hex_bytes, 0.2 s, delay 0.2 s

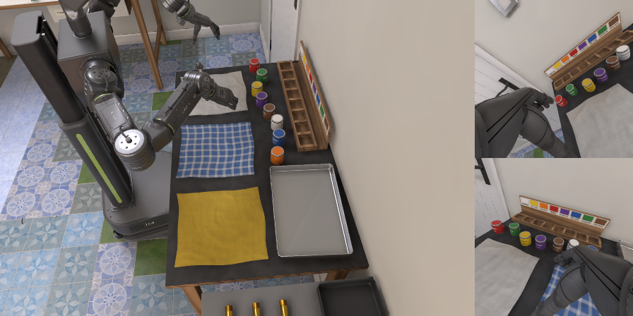R -107 851 941, -22 86 46, 98 21 8, 81, tips 13 -10 103, 18 89 104, 3 90 105, -11 90 102, -24 88 86. L -166 764 1201, 0 100 0, -96 0 -29, 81, tips 13 10 103, 18 -89 104, 3 -90 105, -11 -90 102, -24 -88 86. Base. Camera 998, -4 79 62, 100 5 0

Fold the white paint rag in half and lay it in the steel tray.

8D67B187F7D36DA79E000800800800800800800800800800800800800800800800800800800800800800000800800800800800800800800800800800800800800800800800800
